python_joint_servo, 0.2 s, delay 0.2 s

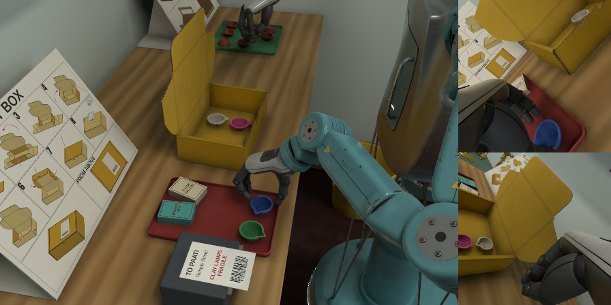R joints 60 66 -60 120 62 -48 19, 489 -219 174, 14 10 -98, 79 58 17, 0, tips 14 39 124, 21 48 125, 4 49 125. L joints 20 62 -45 135 20 -66 55, 380 237 48, 0 0 -100, -98 17 0, 50, tips 15 -13 125, 21 -79 126, 4 -77 126. Torso joints 315. Base. Camera 311 893 700, 16 -76 -64, -98 -21 0
right.servo_j([1.053, 1.159, -1.053, 2.101, 1.086, -0.834, 0.324])
right.gripper.move(0.000)
right.move_thumb(0.014, 0.039, 0.124)
right.move_index(0.021, 0.048, 0.125)
right.move_middle(0.004, 0.049, 0.125)
left.servo_j([0.348, 1.085, -0.794, 2.348, 0.355, -1.159, 0.968])
left.gripper.move(0.050)
left.move_thumb(0.015, -0.013, 0.125)
left.move_index(0.021, -0.079, 0.126)
left.move_middle(0.004, -0.077, 0.126)
torso.move(0.315)
base.move(0.000, 0.000, 0.000)

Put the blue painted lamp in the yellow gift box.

right.move_thumb(0.014, 0.043, 0.123)
right.move_index(0.022, 0.050, 0.125)
left.servo_j([0.317, 1.061, -0.811, 2.301, 0.305, -1.116, 0.968])
left.gripper.move(0.041)
left.move_thumb(0.015, -0.018, 0.124)
left.move_index(0.021, -0.074, 0.125)
left.move_middle(0.004, -0.074, 0.125)
